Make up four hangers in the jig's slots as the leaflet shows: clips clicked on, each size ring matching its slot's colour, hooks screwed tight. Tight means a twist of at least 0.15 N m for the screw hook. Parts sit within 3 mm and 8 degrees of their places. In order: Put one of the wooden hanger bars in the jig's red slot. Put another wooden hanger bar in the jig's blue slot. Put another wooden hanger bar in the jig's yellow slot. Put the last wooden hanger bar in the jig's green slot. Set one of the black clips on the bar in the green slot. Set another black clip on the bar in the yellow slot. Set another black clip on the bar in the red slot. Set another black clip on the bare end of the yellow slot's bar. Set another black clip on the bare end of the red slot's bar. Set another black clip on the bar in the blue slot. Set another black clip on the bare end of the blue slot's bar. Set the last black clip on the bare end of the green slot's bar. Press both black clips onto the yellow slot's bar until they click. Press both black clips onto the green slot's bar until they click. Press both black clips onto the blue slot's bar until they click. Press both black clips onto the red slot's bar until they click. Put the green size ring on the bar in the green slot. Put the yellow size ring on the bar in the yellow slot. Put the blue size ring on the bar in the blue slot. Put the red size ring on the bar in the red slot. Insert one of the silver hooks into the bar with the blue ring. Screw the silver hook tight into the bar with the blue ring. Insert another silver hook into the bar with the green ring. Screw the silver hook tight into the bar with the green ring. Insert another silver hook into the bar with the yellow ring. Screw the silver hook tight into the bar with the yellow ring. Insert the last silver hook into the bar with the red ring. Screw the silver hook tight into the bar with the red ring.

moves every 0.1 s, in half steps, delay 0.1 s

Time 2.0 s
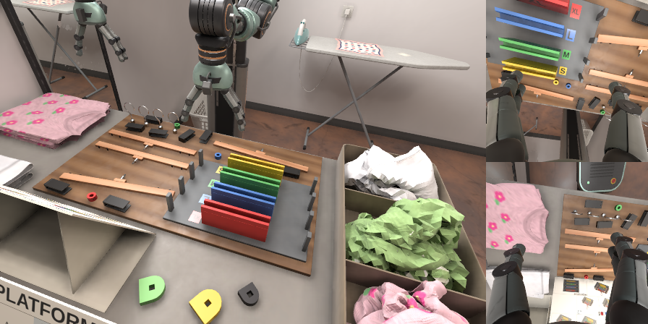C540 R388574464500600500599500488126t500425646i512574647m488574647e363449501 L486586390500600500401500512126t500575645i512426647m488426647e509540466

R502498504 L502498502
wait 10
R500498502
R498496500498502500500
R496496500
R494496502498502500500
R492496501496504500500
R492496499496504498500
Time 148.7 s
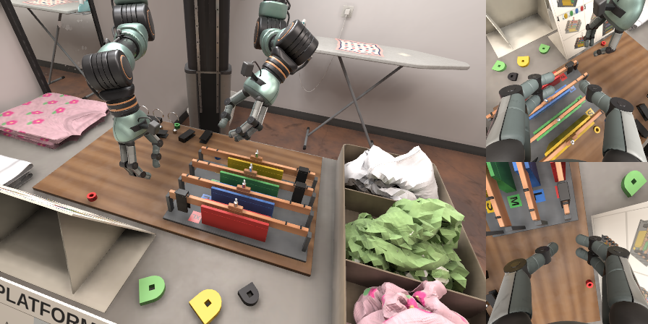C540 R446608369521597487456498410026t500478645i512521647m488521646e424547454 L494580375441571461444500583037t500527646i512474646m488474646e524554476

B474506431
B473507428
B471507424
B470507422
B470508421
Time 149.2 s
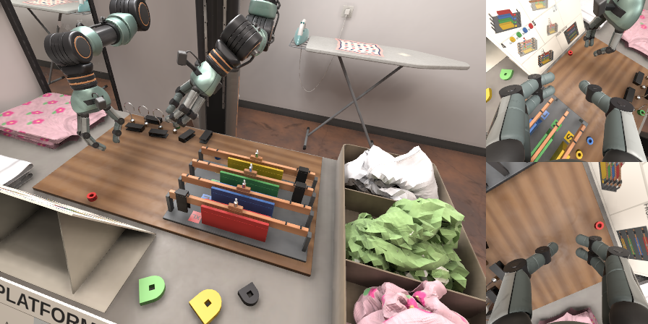C540 R410608396516597482433498426026t500478645i512521647m488521646e413547482 L458580388433571478469500595037t500527646i512474646m488474646e515554477

B470508419
B470508419
B470508421
B471507425
B473506430
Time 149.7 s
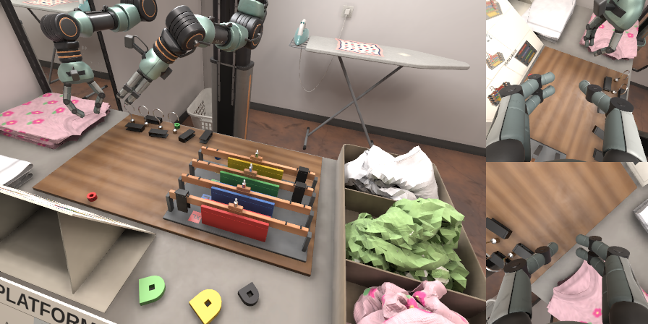C540 R380608435510597478414498449026t500478645i512521647m488521646e409547517 L424580413429571499499500600037t500527646i512474646m488474646e505554482

B475506434
B477506440
B480505447
B483503455
B486503463
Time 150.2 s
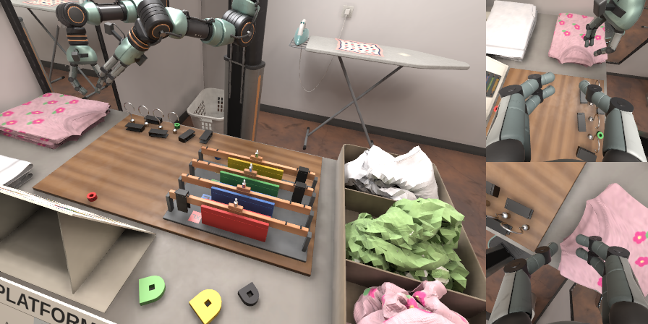C540 R366608473505597476404498472026t500478645i512521647m488521646e415547548 L404580441431571516523500597037t500527646i512474646m488474646e498553488

B490502473
B493501481
B496500490
hold
hold
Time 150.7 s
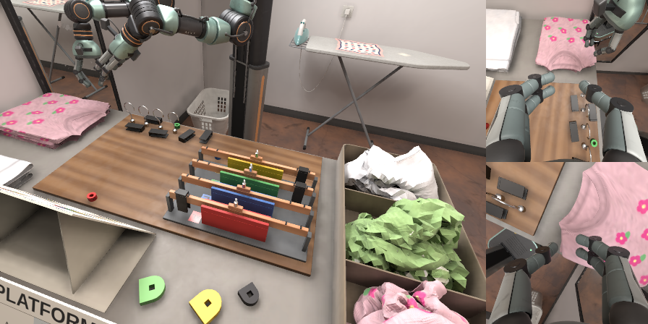C540 R364608483503597476403498478026t500478645i512521647m488521646e417547555 L399580449432571521529500596037t500527646i512474646m488474646e496553490

Rt500498500i500501500m500501500 L504500502t500501500i500499501m500499501
R506494496498504496500t500497500i500503500m500503500 L512508503504494494500t500503500i500497501m500497501
R511488489497508492500 L524516504507488487500m500498500
R516480481495510486500 L539530507512478479500
R520474472494514480500 L555542508516468469500
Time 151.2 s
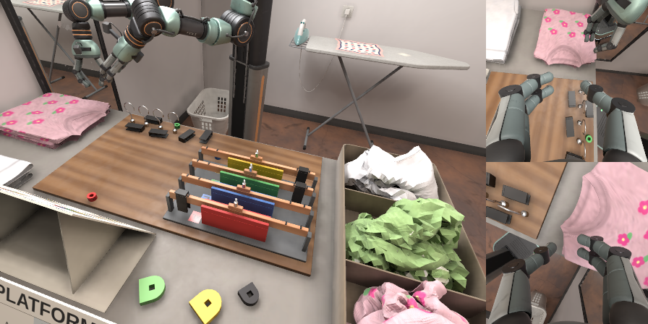C540 R365607481506596474402501481031t500475645i512524647m488524646e417547554 L403583449436574519523494597041t500530646i512471647m488472647e497554491

R523466464494520474500 L571552508517460461500
R531460459493522468500 L583556507519452456500
R534452455493522464500 L593556509519444456500
R535446457495522462500 L597548508515440457500
R535440459497522462500 L599542510511438457500
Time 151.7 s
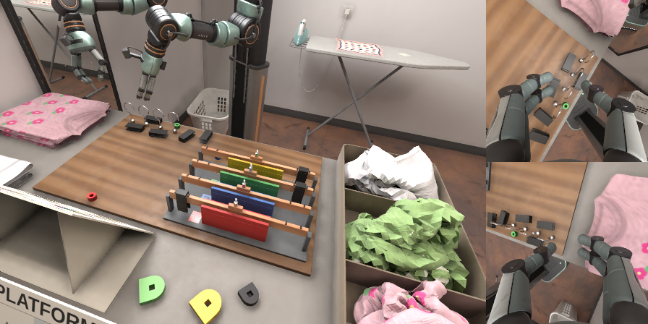C540 R373596470527590466404528499032t500475645i512524647m488524646e412542549 L425598451461591511474478594042t500530646i512471647m488471646e504557498

R535438461497520462500 L601536510507436457500
R533438463499518462500 L599536510503436458500
R528442470501516466500 L589538511501442464500
R524444474502512470500 L571548508498454472500
R522450480502510474500 L551556506496468480500
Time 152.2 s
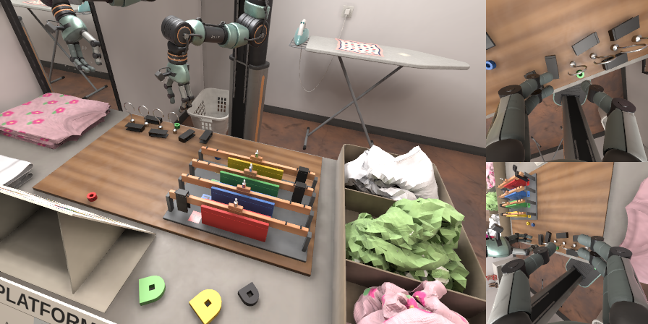C540 R383579459551576459422561516032t500475645i512524647m488524646e406534542 L453612453495600501419495559042t500530646i512471647m488471646e513558508

R519460486500508480500 L528558504499482490500
R513468491501504484500 L512556503500492496500
R509478493501502488500 L504542502
R506484496501502492500 L500528502
L500512502
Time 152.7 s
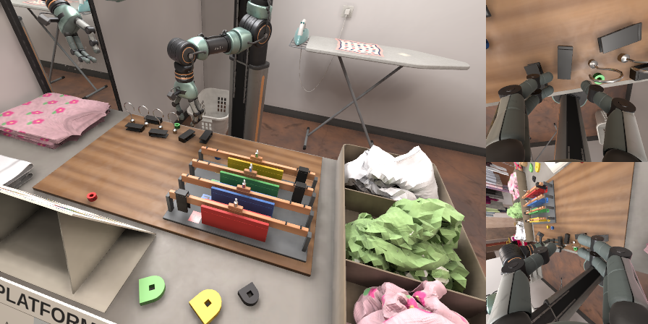C540 R386571455559569458432570520032t500475645i512524647m488524646e404531541 L457624453500600500414500551042t500530646i512471647m488471646e515558508

hold
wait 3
R502498502
hold
L498498502
hold
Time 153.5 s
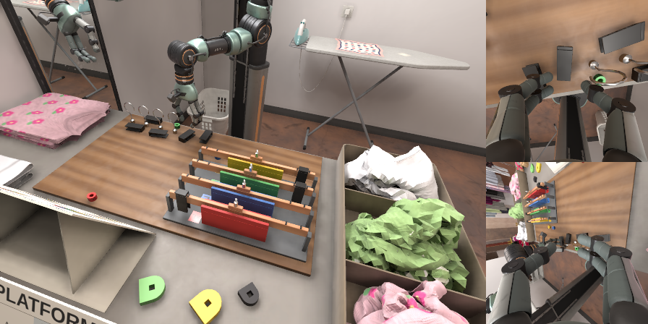C540 R386571455559569458432571520032t500475645i512524647m488524646e404531540 L457625453500600500414500552042t500530646i512471647m488471646e515558508

hold
hold
L502506502
L502514502
L502522502
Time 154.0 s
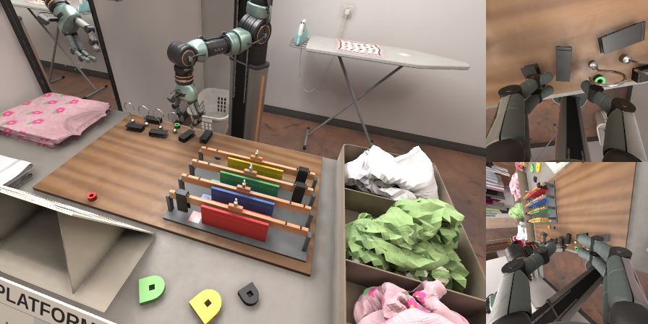C540 R386571455559569458432571520032t500475645i512524647m488524646e404531540 L456626454500600500414500552042t500530646i512471647m488471646e514558508

L502526500
L502528502
L502526502
L502518502
L502512502
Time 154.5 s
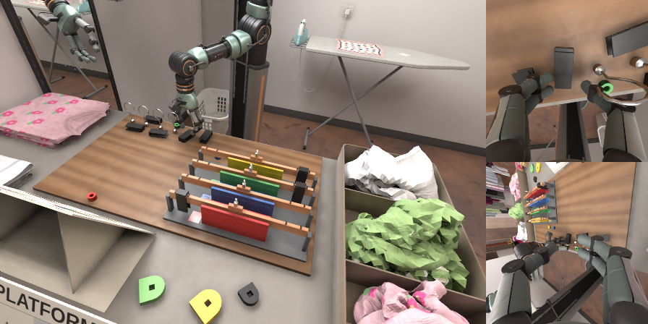C540 R386571455559569458432571520032t500475645i512524647m488524646e404531540 L457634453500600500414500552042t500530646i512471647m488471646e514558506

L500512502
L500514502
L502512502
L500508502
L498502502
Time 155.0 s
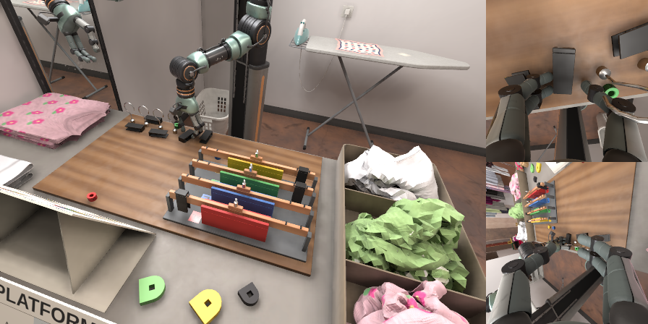C540 R386571455559569458432571520032t500475645i512524647m488524646e404531540 L457638453500600500414500552042t500530646i512471647m488471646e514558505

L498500504
hold
L502500502i500501499
Lt500496500i500505499m500504500
Lt500488500i500513500m500512500
Lt500488500
